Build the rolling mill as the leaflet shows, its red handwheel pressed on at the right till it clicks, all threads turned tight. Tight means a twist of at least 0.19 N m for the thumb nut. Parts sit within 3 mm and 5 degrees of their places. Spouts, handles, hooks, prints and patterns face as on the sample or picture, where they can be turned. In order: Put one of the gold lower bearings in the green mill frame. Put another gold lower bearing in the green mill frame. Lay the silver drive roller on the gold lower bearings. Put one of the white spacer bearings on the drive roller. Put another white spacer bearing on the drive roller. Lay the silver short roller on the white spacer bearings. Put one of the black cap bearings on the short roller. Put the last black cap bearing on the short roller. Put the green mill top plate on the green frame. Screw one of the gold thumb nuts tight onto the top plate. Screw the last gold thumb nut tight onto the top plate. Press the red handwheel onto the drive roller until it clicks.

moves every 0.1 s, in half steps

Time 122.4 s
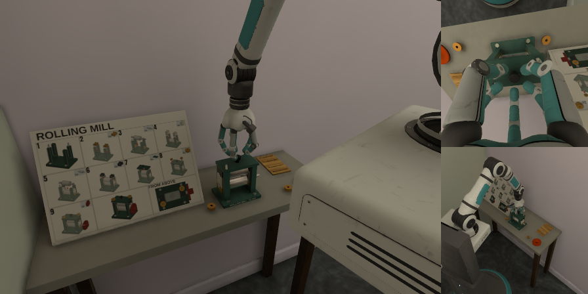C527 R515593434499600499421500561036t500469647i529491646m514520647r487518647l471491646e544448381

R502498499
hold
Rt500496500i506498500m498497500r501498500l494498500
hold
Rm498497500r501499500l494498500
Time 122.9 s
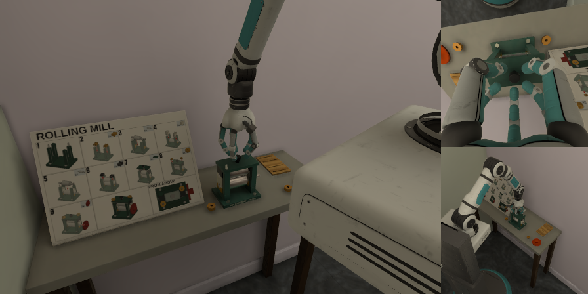C527 R515593434499600499421500561035t500466647i533489646m513517647r487517647l467489646e544448381

Rl496498500
hold
hold
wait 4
R498490494503498501500
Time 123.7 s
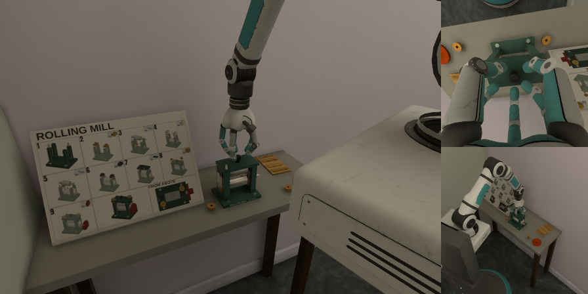C527 R515593434499600499421500561035t500465647i534489646m512516647r488517647l464488646e544448381

R492480490505494502500
R479476481510486504500
R468478470518476506500
R461484464520472507500
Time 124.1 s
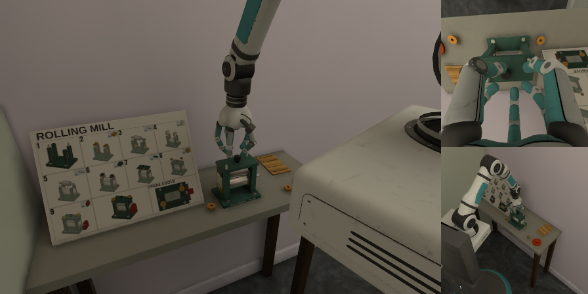C527 R510589430496600507415493552035t500465647i534489646m512516647r488517647l463488646e543443376

R459492463518470508500
R456500462518468508500
R456508462516468507500
R458520461512468504500
